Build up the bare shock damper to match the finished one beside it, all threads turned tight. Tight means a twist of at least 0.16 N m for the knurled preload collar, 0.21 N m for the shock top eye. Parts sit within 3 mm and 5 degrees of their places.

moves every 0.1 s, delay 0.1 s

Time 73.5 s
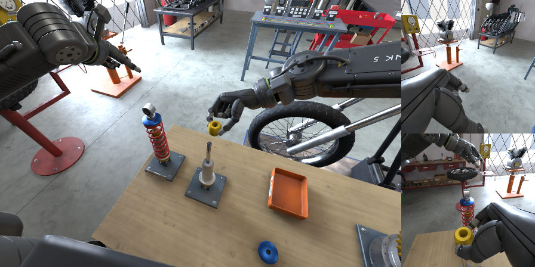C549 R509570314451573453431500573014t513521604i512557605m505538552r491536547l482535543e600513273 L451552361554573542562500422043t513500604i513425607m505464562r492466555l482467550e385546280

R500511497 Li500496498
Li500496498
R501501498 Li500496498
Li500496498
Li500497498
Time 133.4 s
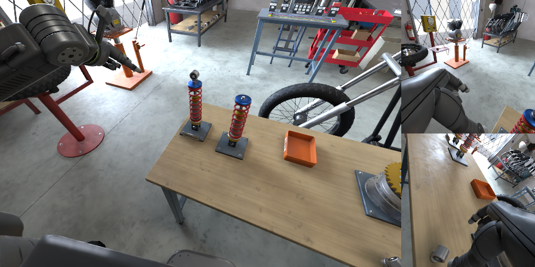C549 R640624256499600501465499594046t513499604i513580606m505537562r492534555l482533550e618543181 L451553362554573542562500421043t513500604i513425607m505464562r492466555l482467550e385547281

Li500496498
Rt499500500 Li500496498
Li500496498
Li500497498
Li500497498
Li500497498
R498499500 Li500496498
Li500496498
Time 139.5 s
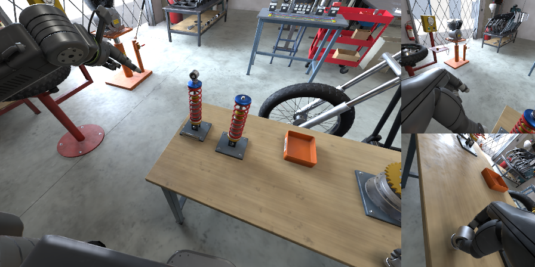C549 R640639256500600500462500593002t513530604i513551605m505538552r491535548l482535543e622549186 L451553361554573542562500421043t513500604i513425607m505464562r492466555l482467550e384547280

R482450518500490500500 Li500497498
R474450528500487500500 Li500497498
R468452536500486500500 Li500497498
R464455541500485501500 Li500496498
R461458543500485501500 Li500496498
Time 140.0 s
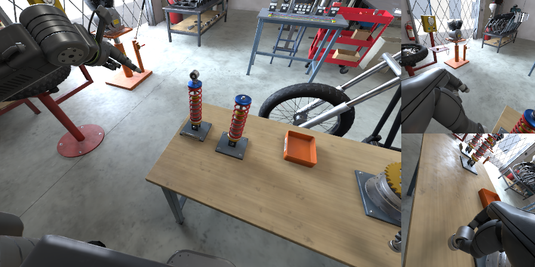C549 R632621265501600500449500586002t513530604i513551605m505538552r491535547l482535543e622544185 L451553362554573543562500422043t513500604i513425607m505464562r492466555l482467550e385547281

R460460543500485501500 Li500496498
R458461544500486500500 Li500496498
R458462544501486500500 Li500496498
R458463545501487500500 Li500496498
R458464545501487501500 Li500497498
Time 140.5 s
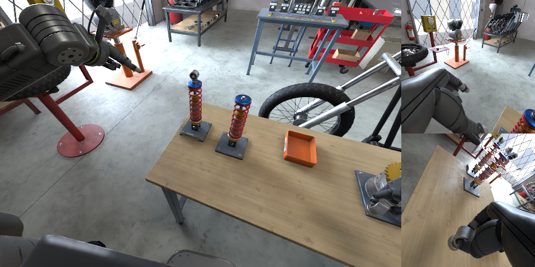C549 R613603286501600500431501572002t513530604i513551605m505538552r491535547l482535543e628545198 L451553361554573543562500422043t513500604i513425607m505464562r492466555l482467550e385547280

R457464545500487501500 Li500497498
R456464544500487501500 Li500497498
R456464544501488500500 Li500496498
R455464543501488500500 Li500496498
R454465543501489500500 Li500496498
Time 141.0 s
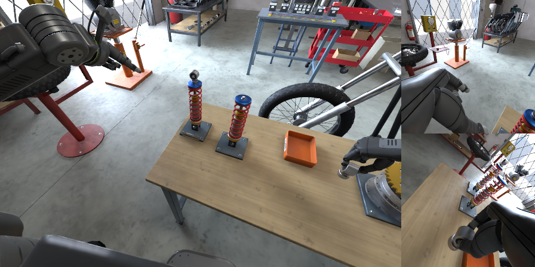C549 R595589304500600500419500558002t513530604i513551605m505538552r491535547l482535543e632552221 L451553361554573543562500422043t513500604i513425607m505464562r492466555l482467550e385547280

R453465542501489500500 Li500496498
R452466542501489500500e490503569 Li500496498
R452467542501489500500e485492569 Li500497498
R452469542500489500500e480480565 Li500497498e500500500
R452470544500490500500e475472562 Li500497498
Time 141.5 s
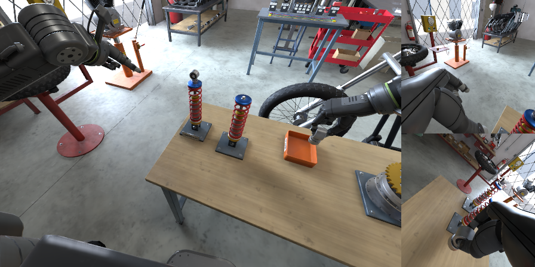C549 R576575322500600500410500544002t513530604i513551605m505538552r491535547l482535543e627552249 L451553361554573543562500422043t513500604i513425607m505464562r492466555l482467550e385547280

R453472546501491500500e470464558 Li500496498
R454473548501491500500e464461555 Li500496498
R456475549501491500500e458460552 Li500496498
R457477551501491500500e451465551 Li500496498
R457481552502492500500e444471551 Li500496498
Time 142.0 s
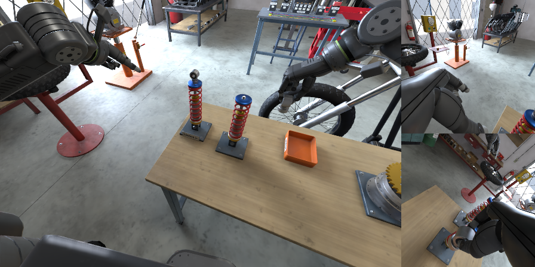C549 R557564342500600499405500532002t513530604i513551605m505538552r491535547l482535543e612536273 L451552361554573543562500422043t513500604i513425607m505464562r492466555l482467550e385547280

R457485554502493500500e436481551 Li500497498
R460493551502493500500e434493547 Li500497498
R465505545502494500500e437503541 Li500497498
R474517532501495500500e452511528 Li500496498
R486526518e473515518 Li500496498
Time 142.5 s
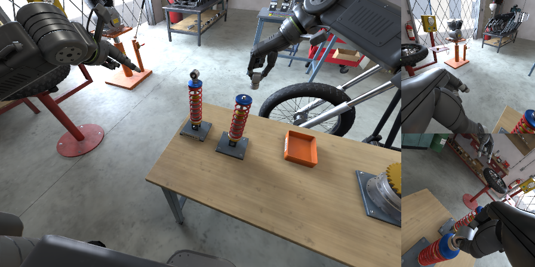C549 R541561360500600499403500522002t513530604i513551605m505538552r491535547l482535543e591532288 L451553361554573543562500422043t513500604i513425607m505464562r492466555l482467550e385547279

R495525507501498500500e490515507 Li500496498
R501517501e498510503 Li500496498
Re499504501 Li500496498
Li500496498
Li500497498
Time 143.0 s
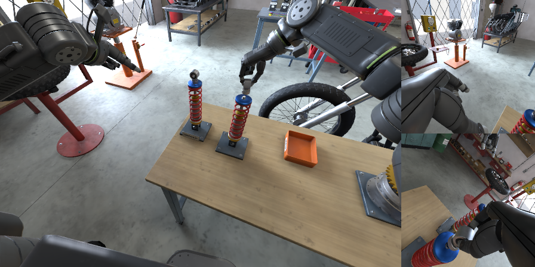C549 R539569364500600500402500520002t513530604i513551605m505538552r491535547l482535543e584536292 L451553361554573542562500421043t513500604i513425607m505464562r492466555l482467550e385547279

Li500497498
Li500497498
Li500496498
Li500496498
R502499497 Li500496498
Li500496498
R502499498 Li500496498
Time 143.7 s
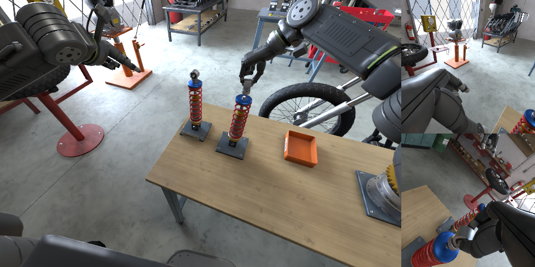C549 R539569364500600500402500520002t513530604i513551605m505538552r491535547l482535543e585536292 L451553361554573542562500421043t513500604i513425607m505464562r492466555l482467550e385547279

Li500497498
Rt500512496i503485494r500501500 Li500497498
R501500498 Li500497498
Li500496498
Li500496498
R501501498501500502500 Li500496498
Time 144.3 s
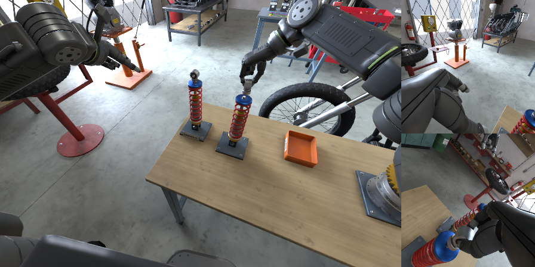C549 R539569364500600500402500520002t513530604i514551605m505538552r492536547l482535543e585536292 L451553361554573542562500421043t513500604i513425607m505464562r492466555l482467550e385547279

R501506498501500505500 Li500496498
R501511499501500507500 Li500496498
R502514499 Li500497498
R502512499 Li500497498
R501508498500500502500 Li500497498
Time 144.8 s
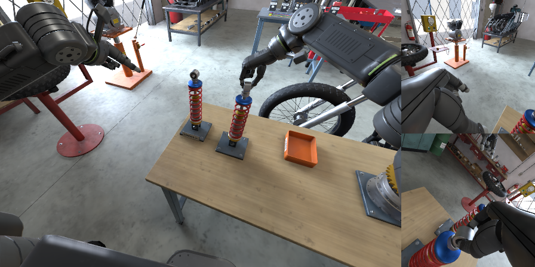C549 R539573364494600501402494520002t513530604i514551605m505538552r492536547l482535543e587540291 L451553361554573542562500421043t513500604i513425607m505464562r492466555l482467550e385547279

Li500496498
Li500496498
Li500496498
Rt502512496 Li500496498
Li500496498
R501501498500501500500 Li500497498
R501501498500510500500 Li500497498
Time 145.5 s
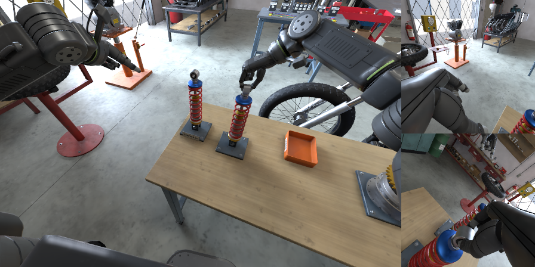C549 R539574364493600501402493520002t512530604i514551605m505538552r492536547l482535543e588541291 L451553361554573542562500421043t513500604i513425607m505464562r492466555l482467550e385547279

R501501497500521500500 Li500497498
R501501497500536499500e528484481 Li500496498
R501501497500549499500 Li500496498
R501501497500557500500 Li500496498
R501501497501559501500e505451479 Li500496498
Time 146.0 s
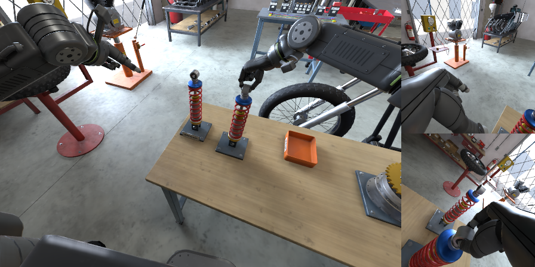C549 R539574364496600504425495566002t513530604i514552605m505538552r492536547l482535543e597533285 L451553361554573542562500421043t513500604i513425607m505464562r492466555l482467550e385547280

R501501497501551502500t503511496 Li500496498
R501501497501539502500 Li500496498
R501499498501524501500 Li500497498
R501498498500513500500 Li500497498
R501497498 Li500497498
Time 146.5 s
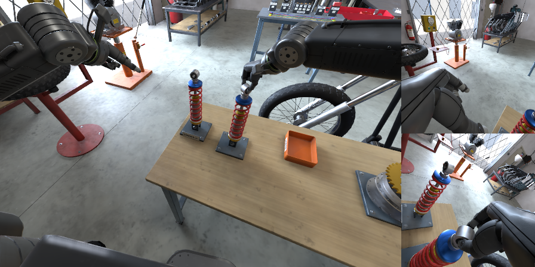C549 R539574364497600506467493594002t513530604i514552605m505538552r492536547l482535543e595519280 L451553361554573542562500421043t513500604i513425607m505464562r492466555l482467550e385547280

Li500496498
Li500496498
Li500496498
Li500496498
Li500496498
Li500497498
Li500497498
Li500497498
Li500496498
Li500496498
Li500496498
Rt502509498i501488496 Li500496498
R500498499498500499500t501503499i500495499 Li500496498
R500498500495500498500t500499500i500501500 Li500497498
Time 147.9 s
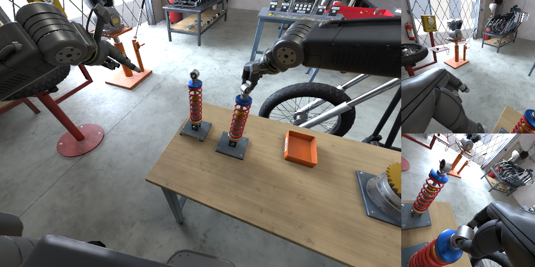C549 R539574363497600506469494595002t514530604i514552605m505538552r492536547l482535543e594518280 L451553361554573542562500421043t513500604i513425607m505464562r492466555l482467550e385547279

R500498499494500497500 Li500497498
R500498498497500498500t500499500i500502500 Li500497498
R502500496504500501500t500499500i500502500e502496496 Li500496498
R503501494512500504500t500495500i500505500m500500501r500500501l500500501 Li500496498
R504503492516500505500t500486500i500512500m500499505l500499502 Li500496498
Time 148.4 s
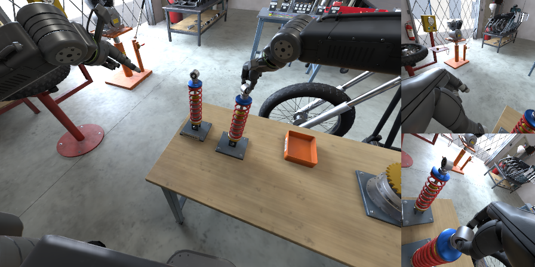C549 R539574364499600504469496595007t513527604i514555605m505538552r492536547l482535543e593517280 L451553361554573542562500421043t513500604i513425607m505464562r492466555l482467550e385547279

R504504491518500506500t499486500i499513500m500498506r500498505l501498503 Li500496498
R509505490519500506500i499508500m500499506r500499503l501499504 Li500496498
R515506488518499507500i499503500m500500505r500497504 Li500496498
R518505484513497505500t500498500r500498503l500500502 Li500497498
R517503480507495503500m500500503r500499503 Li500497498
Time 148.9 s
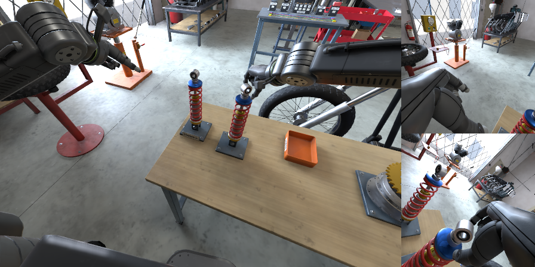C549 R542575361491595529470470591028t512513604i513570605m505536560r492534552l482533547e604520273 L451552361554573542562500421043t513500604i513425607m505464562r492466555l482467550e385547280

R509501478503493501500l500500501 Li500497498
R500500477501492501500i500494500l500500501 Li500496498
R490500482500492500500i501493500r500501501l500500501e502497496 Li500496498
R483500489500492500500i501494500l500500501e495495503 Li500496498
R480500501500492499500i502497500l500500501 Li500496498
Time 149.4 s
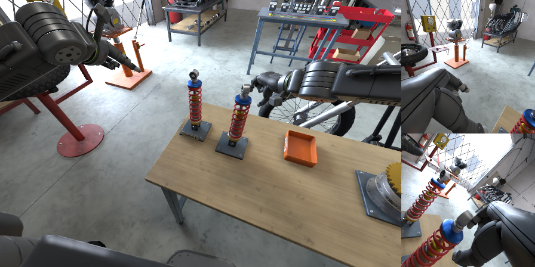C549 R543576354486594532463465586027t513512604i512566605m505536563r492534555l482533549e608521269 L451552361554573543562500421043t513500604i513425607m505464562r492466555l482467550e384547280

R482501510500492500500 Li500496498
R490501517499492500500e482492514 Li500497498
R499501521499492500500i500505501l501500501e483493513 Li500497498
R510501521500493500500i500506501e488494508 Li500497498
R519500517501493500500i499506500e499504503 Li500496498
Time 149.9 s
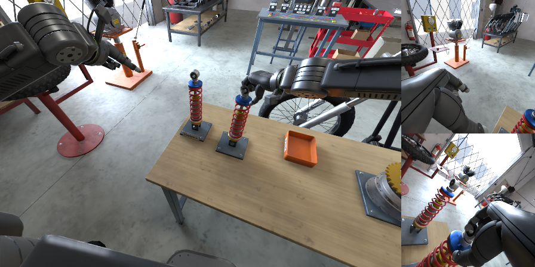C549 R538576358483594530454466582025t513512604i514562605m505536563r492534555l482533550e604519273 L451553361554573543562500422043t513500604i513425607m505464562r492466555l482467550e385547280

R525499508501494500500i498505500e513515496 Li500496498
R527499498500494500500i498502500e523525491 Li500496498
R522499487500493500500i498498500e525525488 Li500496498
R514499480500492500500i499494500e522520486 Li500496498
R501499478500492500500i500492500 Li500497498
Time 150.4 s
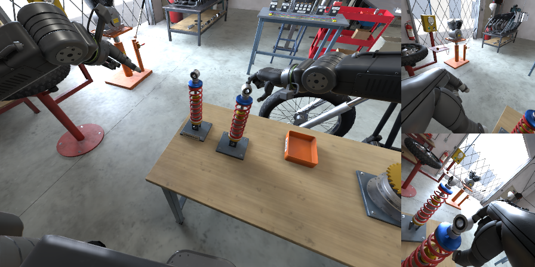C549 R546576359480594528445466576031t513512604i512574605m505536563r492534555l482533550e610525269 L451553361554573542562500421043t513500604i513425607m505464562r492466555l482467550e385547279

R491499481500492500500i501492500 Li500497498
R483500489500492500500i501494500 Li500497498
R479501499500492500500i502496500 Li500496498
R482501508500492500500 Li500496498
R487501516500492500500i501502500 Li500496498
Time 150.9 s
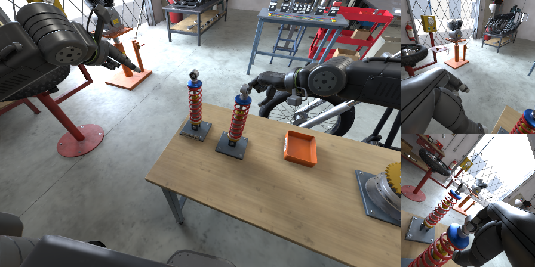C549 R542576355477594526437466569025t513512604i512562605m505536563r492534555l482533550e611530271 L451552361554573543562500421043t513500604i513425607m505464562r492466555l482467550e385547280

R497500521500492500500i500505500 Li500496498
R507501522500493501500i499507501 Li500496498
R517500517500493501500i499507501 Li500496498
R524500510500493501500i498505500 Li500497498
R525500498500493501500 Li500497498
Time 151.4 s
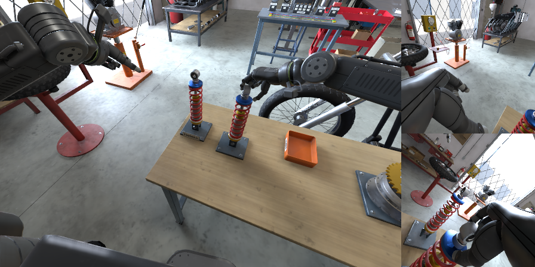C549 R542576362475594523430466563028t513512604i514569606m505536563r492534555l482533550e610538276 L451553361554573542562500422043t513500604i513425607m505464562r492466555l482467550e386547280

R522499489501493500500i498497500 Li500497498
R514499482501493500500i499493500 Li500496498
R504500478500492500500i501491500e508503491 Li500496498
R493500481500492500500i502491500 Li500496498
R484500487500492500500i502494500 Li500496498
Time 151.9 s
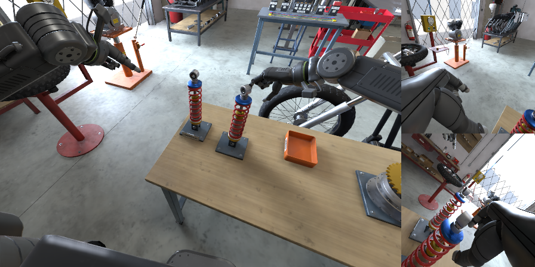C549 R548577358472594520424465554028t513512604i511567605m505536563r492534555l482533550e613543272 L451552361554573542562500421043t513500604i513425607m505464562r492466555l482467550e384547279

R480499498500492500500 Li500496498
R480500507500492500500i502501501 Li500497498
R486501516500492500500i501504501 Li500497498
R494501522500492500500i500507501 Li500497498
R505501523500493500500i499507500 Li500496498
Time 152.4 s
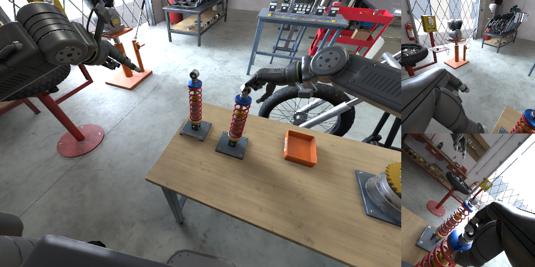C549 R541576359469594517418465545025t513512604i515562606m505536563r492534555l482533550e608546279 L451552361554573543562500422043t513500604i513425607m505464562r492466555l482467550e385547280

R514500519500493500500i499506500 Li500496498
R522500510500494500500 Li500496498
R524500500500493500500i498499500 Li500496498
R521499490500493500500i498496500 Li500496498
R515499482500493500500i499492500 Li500497498
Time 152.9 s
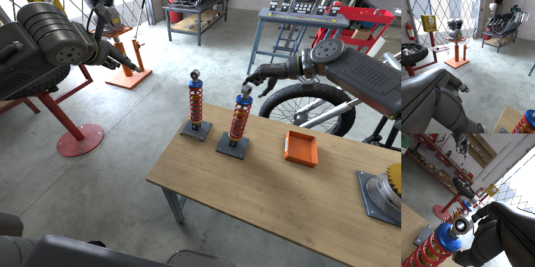C549 R547577364468594513414465536031t513512604i512575605m505536563r492534555l482533550e605549281 L451553361554573542562500422043t513500604i513425607m505464562r492466555l482467550e385547279

R505500479500492500500i501490500e507500493 Li500497498
R494500478500492499500i502490500 Li500497498
R484498485498494494500i502495500 Li500496498
R478497494496496488500 Li500496498
R478495506495498484500i501502500 Li500496498
